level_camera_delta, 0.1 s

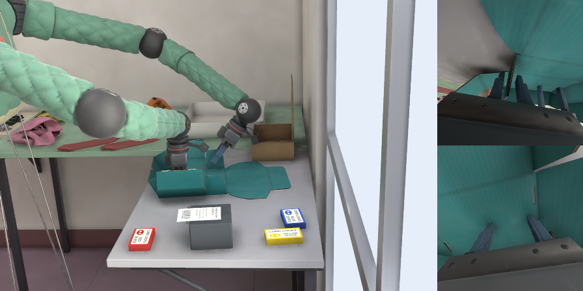R -159 721 1731, 0 100 0, 3 0 -100, 70. L -51 697 1906, -61 79 -9, 2 -9 -100, 24. Base. Camera 736, -2 32 95, 100 5 0

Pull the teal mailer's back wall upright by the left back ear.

R500512499500500500501 L501506500502501509500
